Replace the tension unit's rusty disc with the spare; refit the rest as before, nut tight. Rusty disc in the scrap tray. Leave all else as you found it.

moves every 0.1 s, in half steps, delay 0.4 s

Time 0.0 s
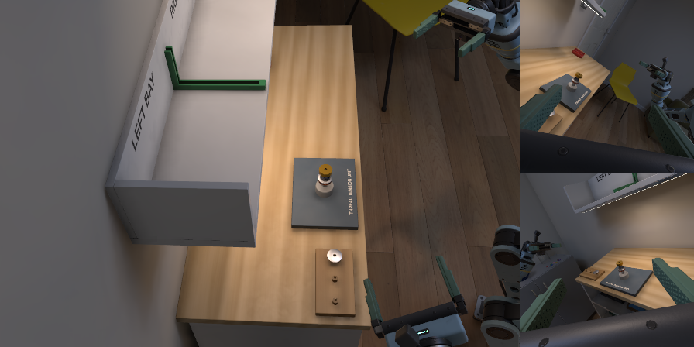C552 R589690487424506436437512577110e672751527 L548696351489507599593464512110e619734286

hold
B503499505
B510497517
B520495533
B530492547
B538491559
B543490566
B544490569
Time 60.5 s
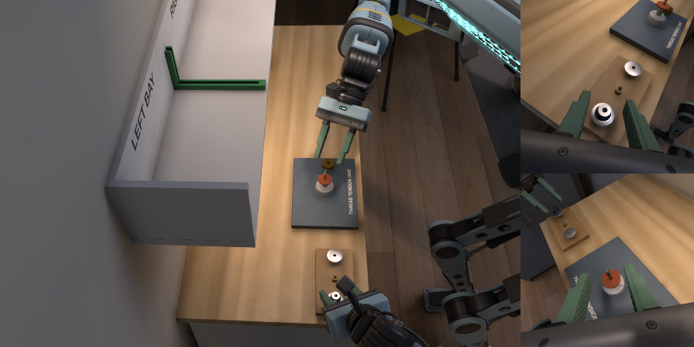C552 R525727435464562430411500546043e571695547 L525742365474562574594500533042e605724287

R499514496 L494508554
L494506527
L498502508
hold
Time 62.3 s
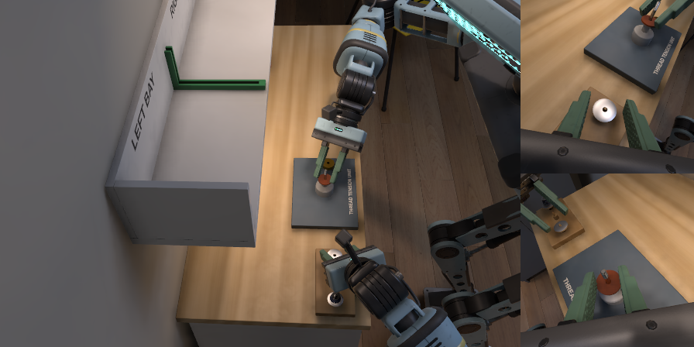C552 R523738431464562430411500546028e568703542 L527746389474562574594500533042e594733296

L500500500500500500481
hold
hold
hold
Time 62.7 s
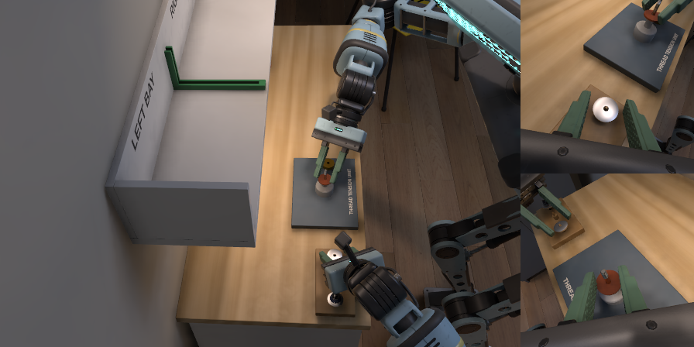C552 R523738431464562430411500546028e568703542 L527748389474562574594500533042e594734297

hold
hold
R500480500
R500458500e496470499
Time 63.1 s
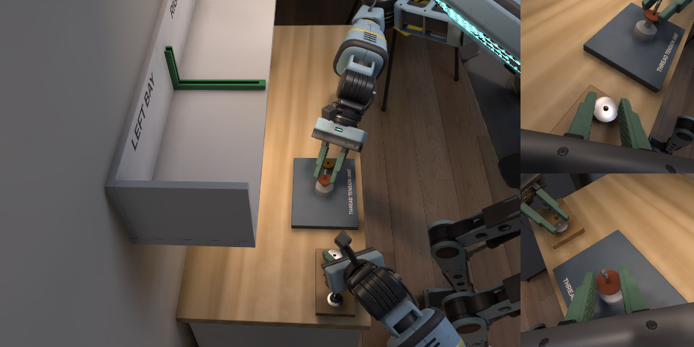C552 R523738431464562430411500546028e568703542 L527748389474562574594500533028e594734297

R500444500
R499444506500502500500
R489456530500508500500
R478472561500514500500
R470490588500518500500
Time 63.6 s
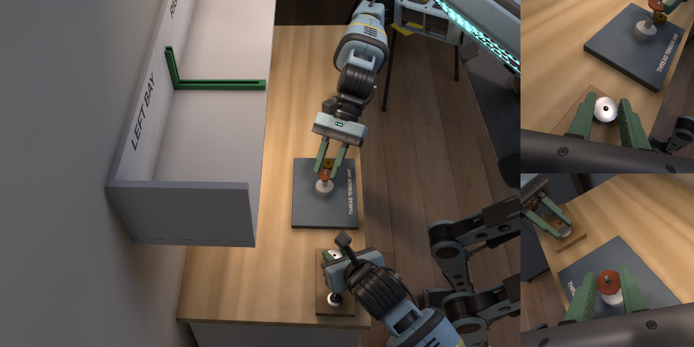C552 R523732431464562430411500546028e567700542 L527748389474562574594500533028e594734297

R467504601500520500500e562494555
R464510607500522500500e564492551
R462508608500524500500 L500496500
R464508609500524500500 L500482500
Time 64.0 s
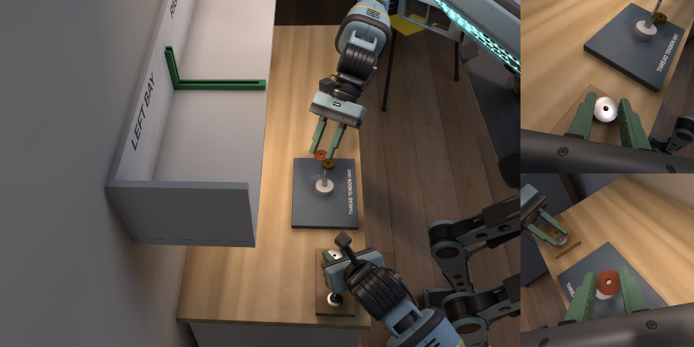C552 R520724440459562433415500552028e571695546 L527748389474562574594500533028e594734297

R464510609502524500500 L501462504
R464508609500524500500 L500444518
R464508609500524500500 L497438540
R463510611500524500500 L495448571
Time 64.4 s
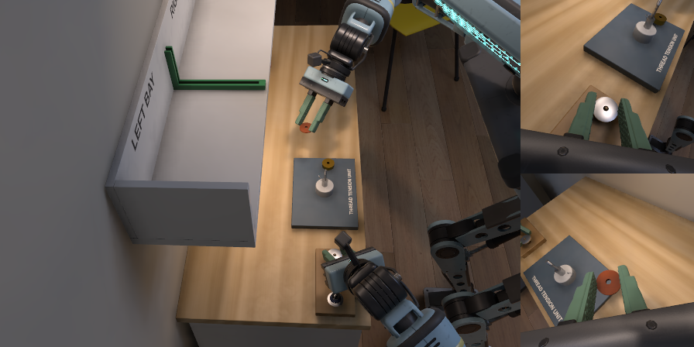C552 R512726463449562440424500566028e585694557 L527747389474562574594500533028e594734297

R464508609500524500500e536490514 L495462595502498500500
R464508609500524500500 L495470605
R463508611502524500500 L495472605
R463510611502524500500 L495480607
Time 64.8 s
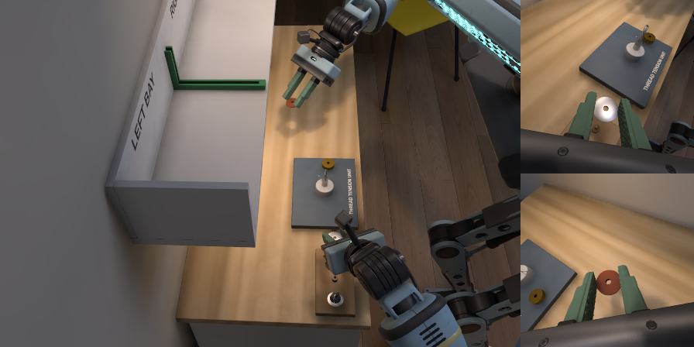C552 R505728487439562450437500578028e597695563 L526736395474562574594500533028e588732299

R464508609500524500500 L494490603
R464508609500524500500 L496498583
R466508609502524500500 L497502559
R466508609500524500500 L499504531
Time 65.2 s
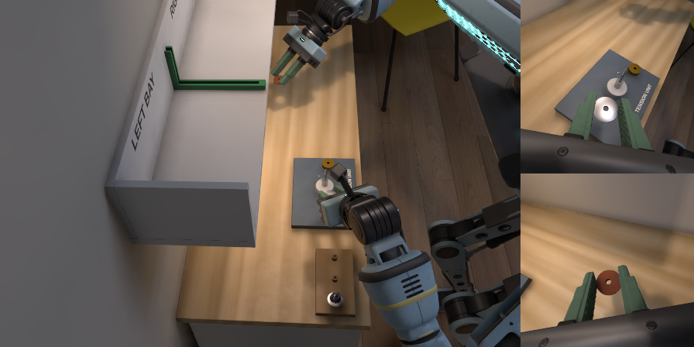C552 R497729511431562462452500588028e604694566 L525729418474562574594500533028e572734316

R465506605500524500500
R471506584502520500500
R481506559502514500500
R491502531
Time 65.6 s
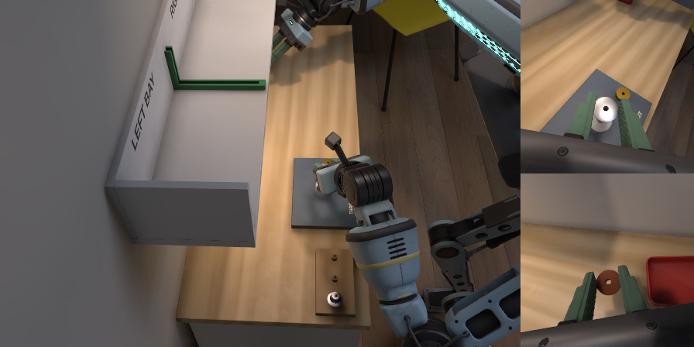C552 R490731535426562475468500595028e606694566 L525729434474562574594500533028e563735331

R496500509500502500500
hold
hold
hold
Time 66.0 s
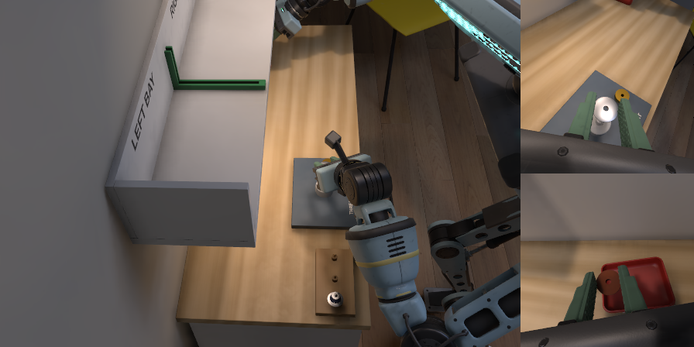C552 R485733551423562485480500598028e604695566 L525729434474562574594500533028e562735332

hold
R490512510e488494497
R479530520e477500493
R471552528e472518488
R469572530500498500500e463528484
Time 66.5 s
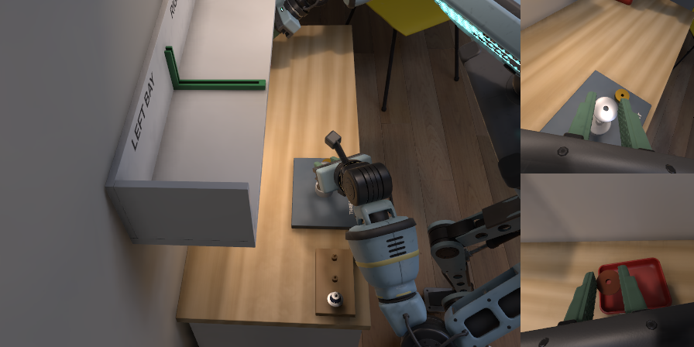C552 R485733551423562485481500598028e604695566 L525729434474562574594500533028e562735332

R479570522
R492552508
R500528502
R500514500500500500510
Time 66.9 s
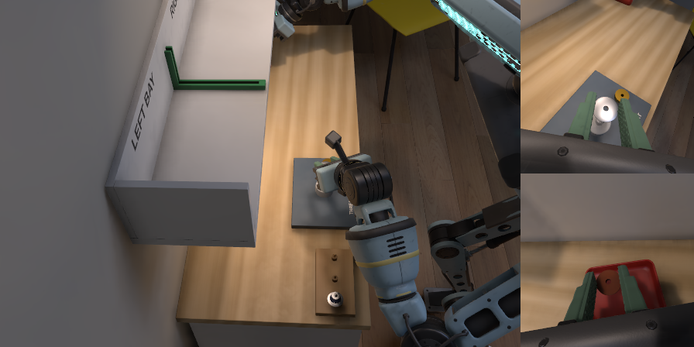C552 R480741556423562484480500598028e600696564 L525729434474562574594501533028e562735332

R500504500500500500507
hold
hold
hold
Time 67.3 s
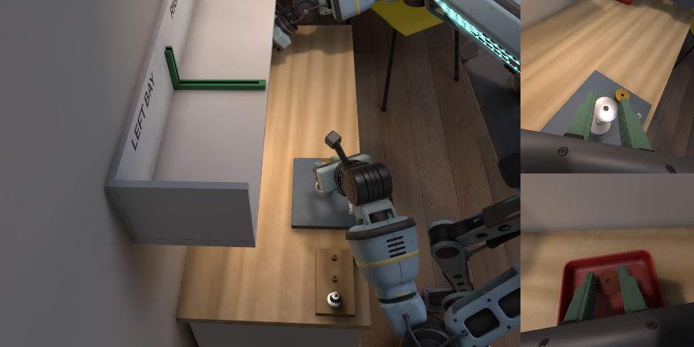C552 R478751558423562484480500598029e596701562 L525729434474562574594501533028e562735332

hold
L500508500
L498518500
L498522498
L500520498
L500518500
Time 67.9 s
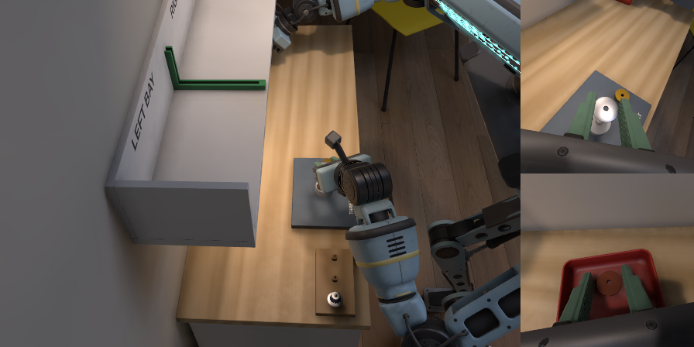C552 R478751558423562484480500598035e595701562 L525729434474562574594500533028e562735332

L500518500
L500512500
hold
hold
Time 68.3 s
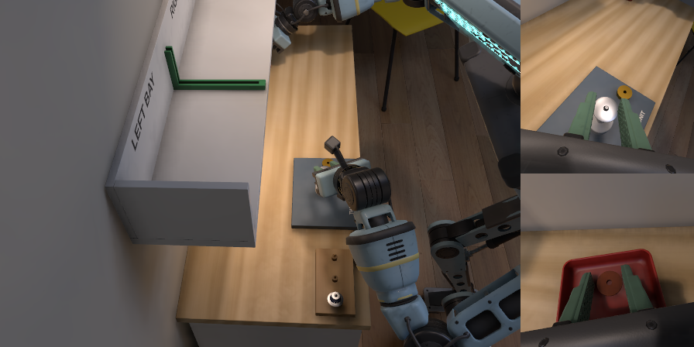C552 R478751558423562484480500598035e595701562 L525733434474562574594500533028e564737331

L500516500
L500528500
L498524500
L500510500
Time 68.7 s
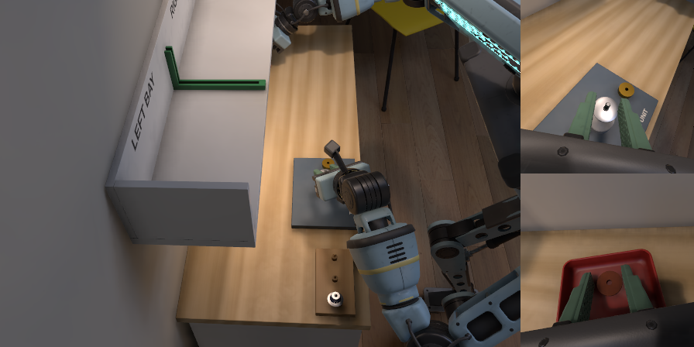C552 R478751558423562484480500598035e595701562 L525736434474562574594500533028e565738331

L500504500
hold
hold
L500500500500500498513
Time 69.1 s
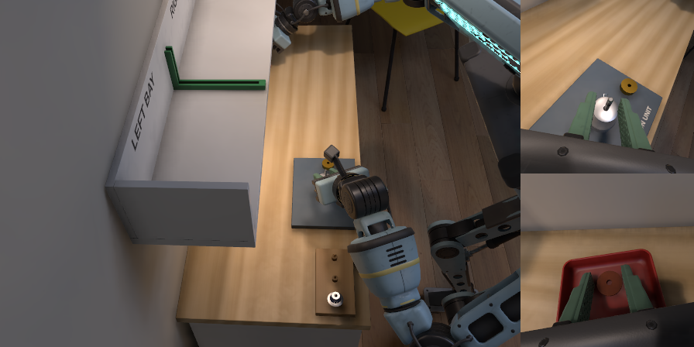C552 R478751558423562484480500598035e595701562 L525740434474562574594500533028e567740331

hold
hold
hold
R502488500 L501492494
R504468501 L506480481
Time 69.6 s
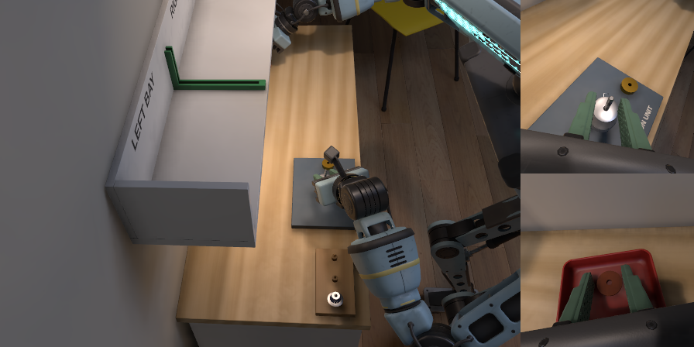C552 R478751558423562484480500598035e595701562 L525740434474562574594500533031e567740331

R513446497500498498505 L514472456
R526432485503494495500 L518474426
R540440468506486491500 L516484407
R554464450507476485500 L508496397
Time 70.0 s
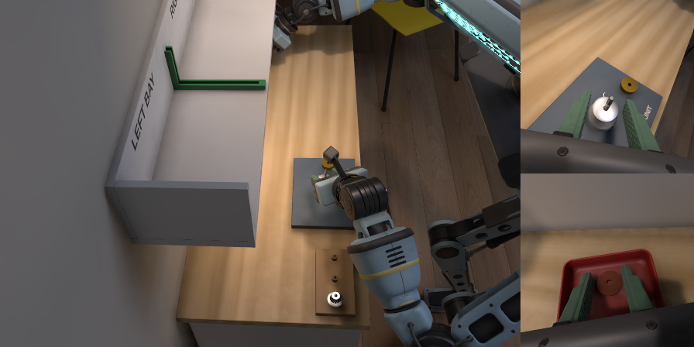C552 R478750558423562484480500598035e596701562 L525740434474562574594500533041e567740330

R560482442509472479500 L501502396
R561488436511470480500 L496504397498502502500
R564490434511468480500 L496504397
R564494434511468478500 L496504397
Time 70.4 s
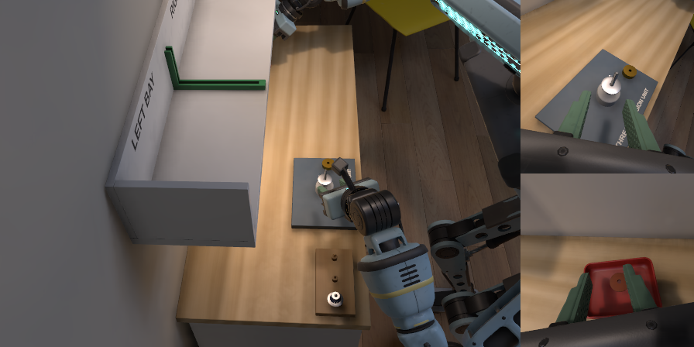C552 R483737555426565482475499597040e601696565 L528735419474562574594500533041e572737318

R560494433511468478500 L496504397
R557494429509470479500 L496504397
R553496426511470480500e482486496 L496506397
R547498424514468483500 L496504399e559456458
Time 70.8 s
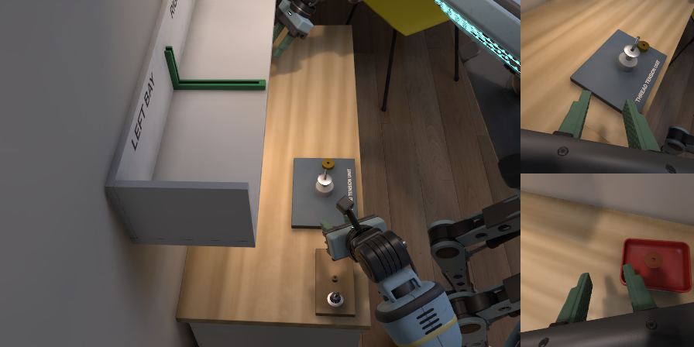C552 R496734541442576473454497589040e605694566 L527735397474562574594500533041e585732301

R544498424516468485500 L498512416
R542502423517470487500 L498526446
R536504420519470488500 L499528475
R532504419521470490500 L500514492
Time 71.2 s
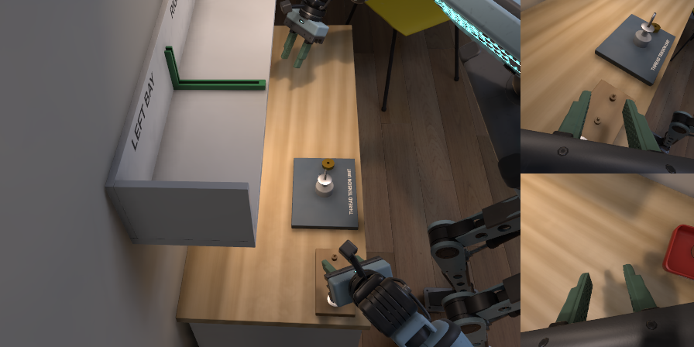C552 R509733526461586468435498576040e604692566 L526736374474562574594500533041e599725289

R531504417519468490500
R529506416519468490500
R527508414521470490500
R527508416521470490500
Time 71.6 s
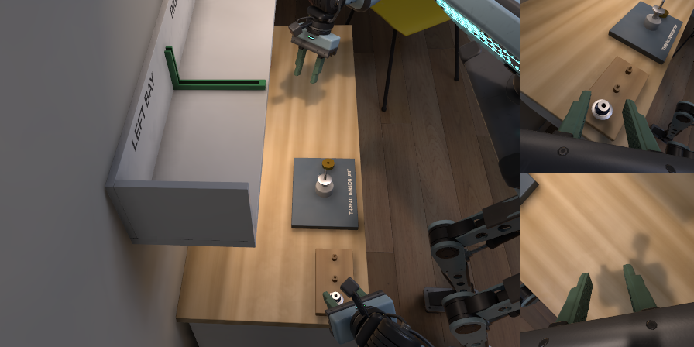C552 R517733509476593473419497559040e596690563 L526740361474562574594500533041e607720285

R527506416519470490500
R526506418519470490500
R522506427518474492500e438482437
R516504444514480493500e454486449
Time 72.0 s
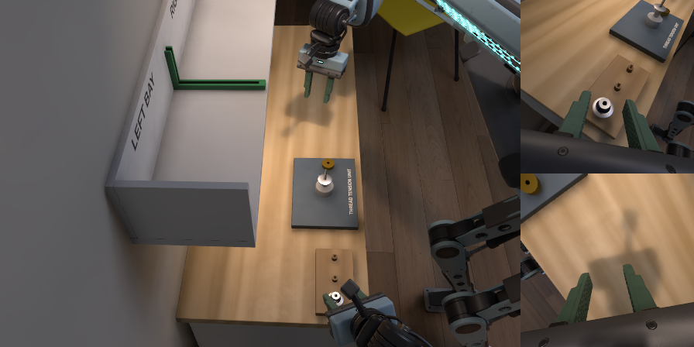C552 R524734491489598484408496538040e582688555 L526740361474562574594500533041e607720284

R512502466507488495500
hold
hold
R500500500500500500500
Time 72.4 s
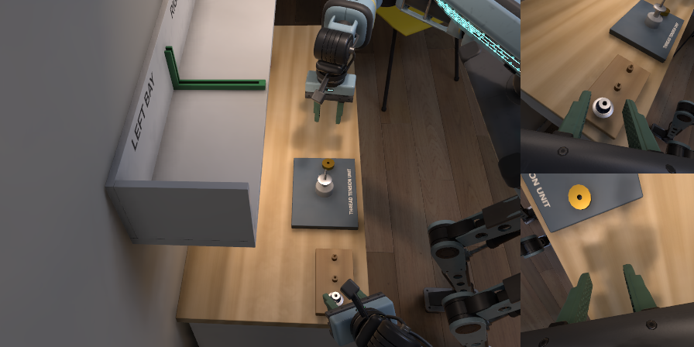C552 R529736473498600497401499517040e567686542 L526740361474562574594500533041e607720285

hold
hold
L496514507
L493528515
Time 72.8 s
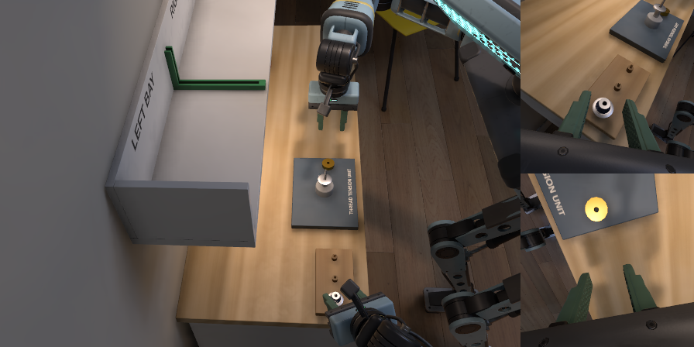C552 R531736469500600500401500511040e564685538 L526740361474562574594500533041e607720284

L493534515
L496532509
L499522506
L500510502
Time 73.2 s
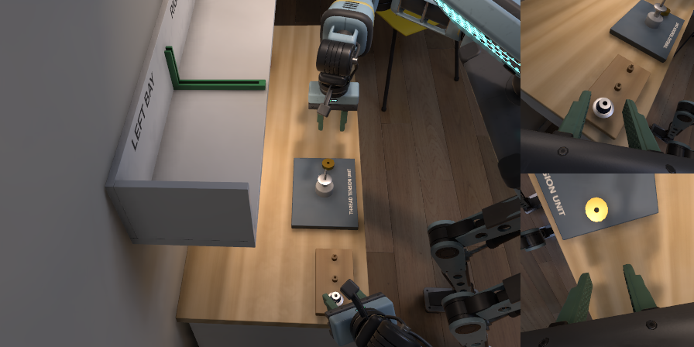C552 R531736468500600500401500511040e564685538 L526741362474562574594500534041e606721285

hold
hold
L500500500500500500482
hold
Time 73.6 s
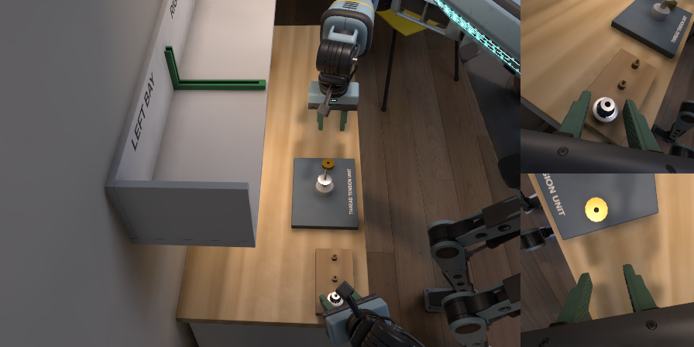C552 R530736468500600500401500511040e564685538 L525748364474562574594500533041e606724287

hold
hold
hold
hold
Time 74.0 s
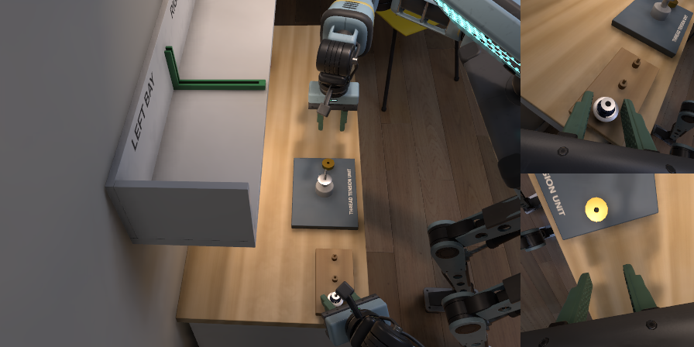C552 R530736468500600500401500511040e564685538 L525748364474562574594500533030e606724287

R500500500500460500500 L500482500
R500500500500418500500 L500462502
R500500500498402500500 L499446514
R500500500498402498500e500500500 L500446529
R500500500500402498500 L499460549
R500500500500402500500 L500478564
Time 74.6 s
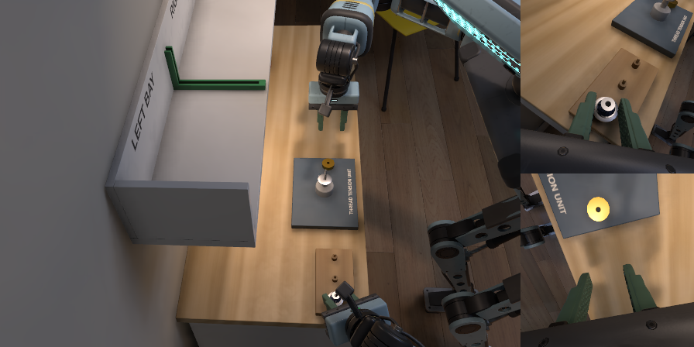C552 R530736468500600500400500500040e564686538 L525747364474562574594500533028e605724286

R500502500500402500500 L499486569
R500500500500402500500e500498500 L499486569
R500500500500402500500 L499488569
R500500500500402500500 L499488569
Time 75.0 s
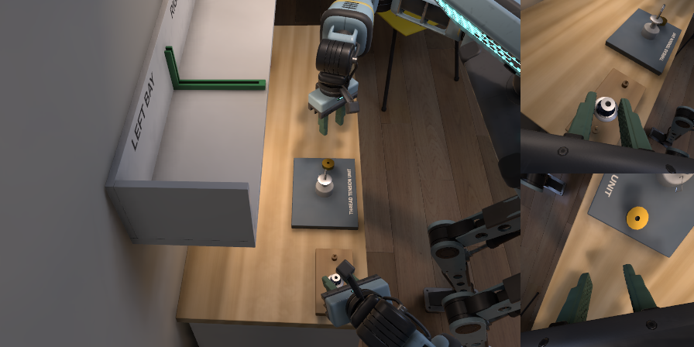C552 R530736468500600500426500433040e564686538 L524736370474562574594500533028e600723288

R500500500498402498500 L499486571
R500500500498402498500 L499488571502500500500
R500500500500402500500e500498500 L499488569
R500500500500408500500 L501488570
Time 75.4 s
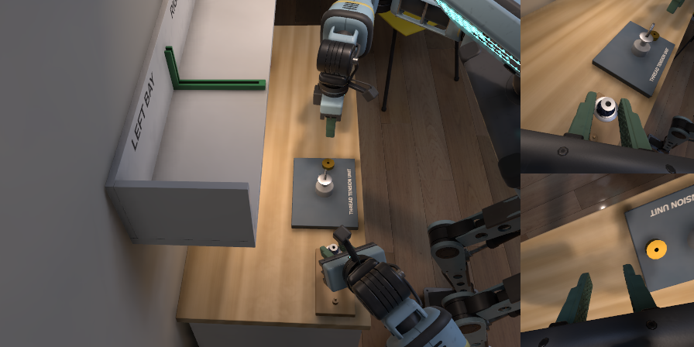C552 R531736468500600500489500401040e563687538 L525734385474562574594500533028e590728295

R500498500500442500500 L501486570
L499488569
R500500500 L499490569
R500500500500500500500 L501494570
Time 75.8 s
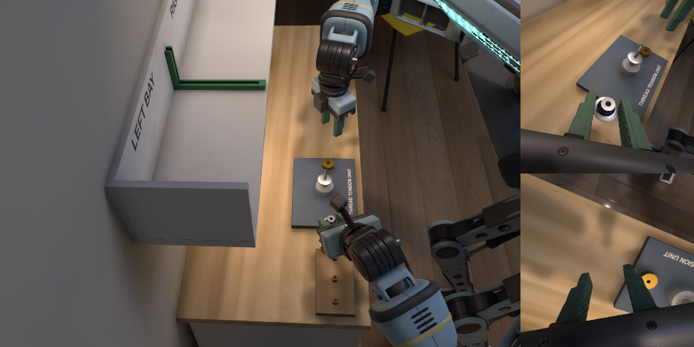C552 R531736468500600500559500419040e563688538 L524731401474562574594500533028e580731304

L499496569
L499500569
L499504561
L499506549
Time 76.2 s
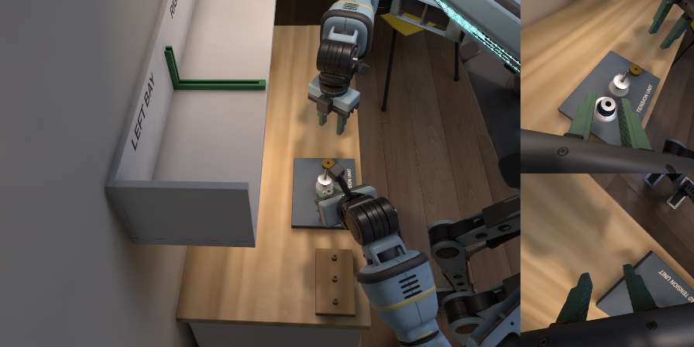C552 R530736468500600500577500436040e563688538 L525729416474562574595500533028e570732316

L500504529
hold
hold
hold
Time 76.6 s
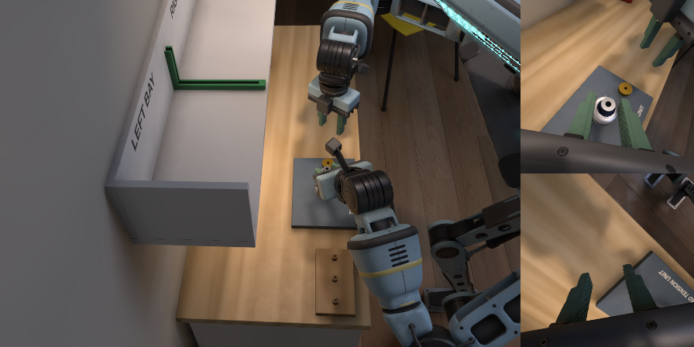C552 R530736469500600500577500437040e563688538 L525729430474562574595500533028e563733328

hold
L500508500
L502516498
L500514498
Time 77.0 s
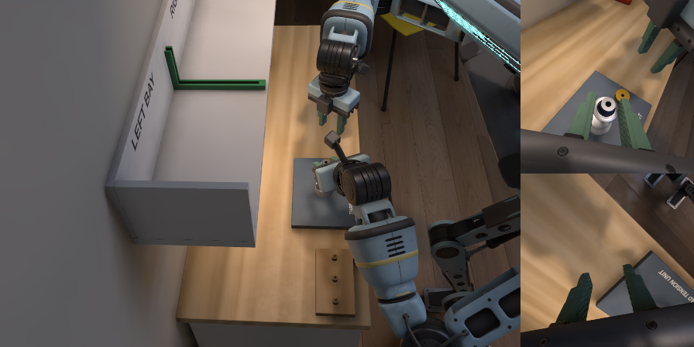C552 R531736468500600500577500437040e563688538 L525729434474562574595501533028e562734331

L498508500
L498510502
L500512500
L500508500
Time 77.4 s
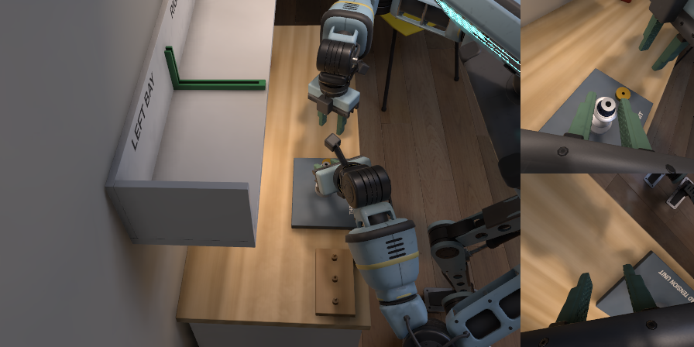C552 R530736468500600500577500437040e563688538 L525731434474562574595500533028e563735331

hold
hold
L500502500
L502504500
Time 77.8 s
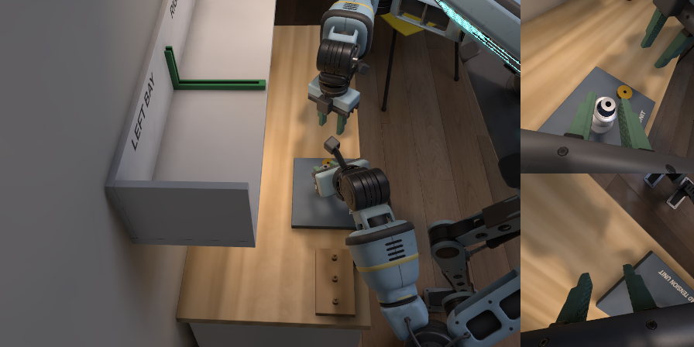C552 R531736468500600500577500437040e563688538 L525733434474562574595500533028e564736331

L502510500
L500512500
L500508500
hold
L500500500
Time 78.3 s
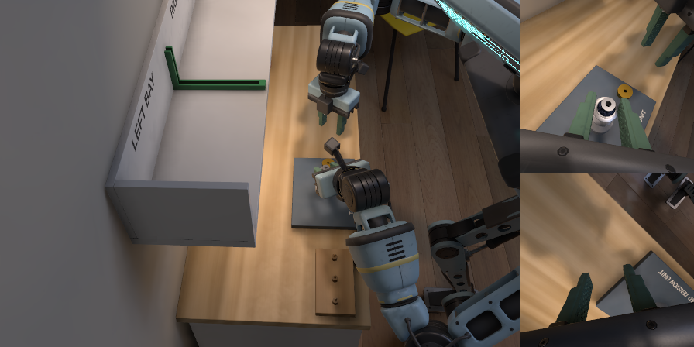C552 R530736468500600500577500437040e563688538 L525734434474562574595500533028e564736331

hold
L500502500
L500510500
L500520500
L500518500
L500508500
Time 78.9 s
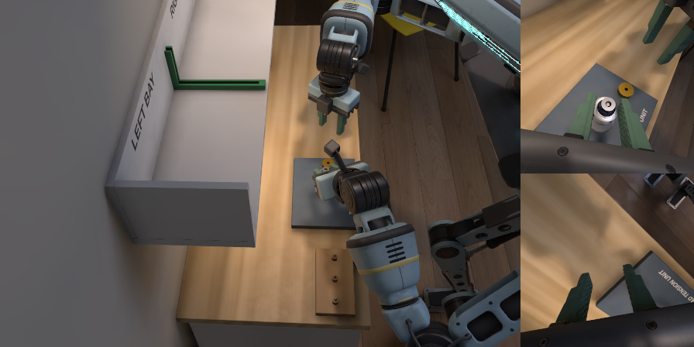C552 R531736468500600500577500437040e563688538 L525736434474562574595500533028e565737330

hold
hold
L500500500500498498513
hold
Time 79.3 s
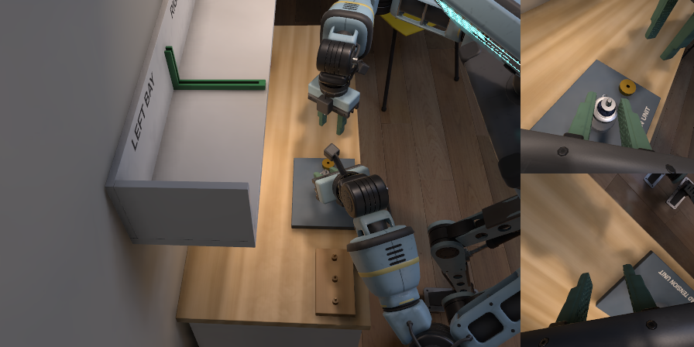C552 R531736468500600500577500437040e563688538 L525739434474562574595500533028e566739330

L500500500500500500500
hold
L502492492
L507480479
L516470454
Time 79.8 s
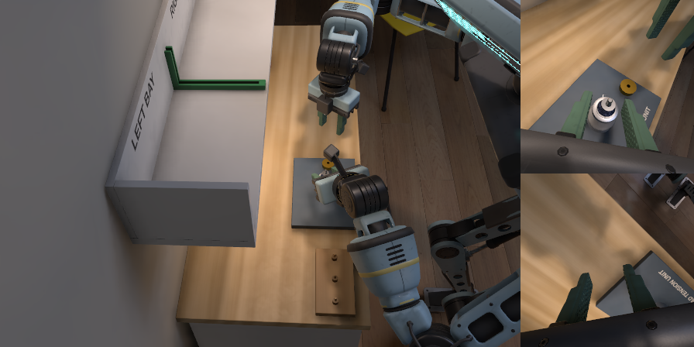C552 R531736468500600500577500437040e563688538 L525739434474562574594500533042e566739330

L527470426
R498504489 L532472409
R496510472 L536474403
R492518451 L536474403
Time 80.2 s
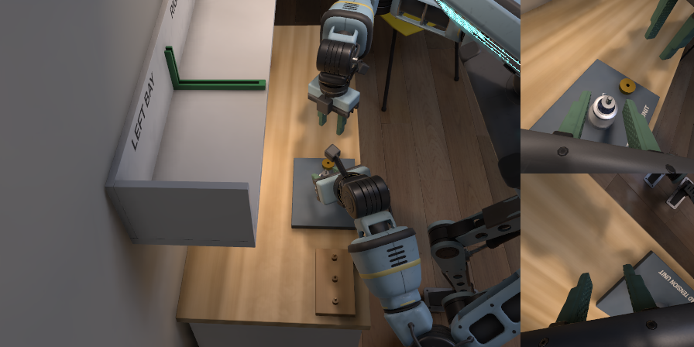C552 R530736469500600500577500437040e563688538 L525737432474562574594500533041e566738328

R486526431 L536474403e565460410
R487526430 L531480415
R490522443 L525484434
R493512466 L514490462500502500500
